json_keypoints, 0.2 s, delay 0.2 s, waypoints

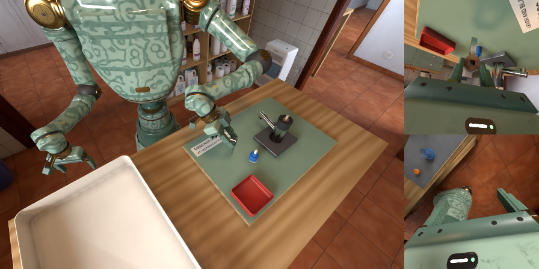R 362 -306 787, 0 0 -100, 0 -100 0, 110. L 443 323 965, 34 58 -74, -87 50 0, 33. Base. Camera 828 131 1505, -62 12 -78, 17 99 3
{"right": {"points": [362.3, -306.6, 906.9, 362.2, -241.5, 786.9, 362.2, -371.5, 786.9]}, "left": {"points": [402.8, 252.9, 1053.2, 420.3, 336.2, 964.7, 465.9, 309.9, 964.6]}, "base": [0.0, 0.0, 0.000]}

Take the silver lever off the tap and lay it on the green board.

{"right": {"points": [362.0, -306.4, 907.6, 362.0, -241.4, 787.6, 362.0, -371.4, 787.6]}, "left": {"points": [392.6, 249.4, 1019.5, 437.4, 342.4, 954.6, 471.3, 316.2, 954.6]}}
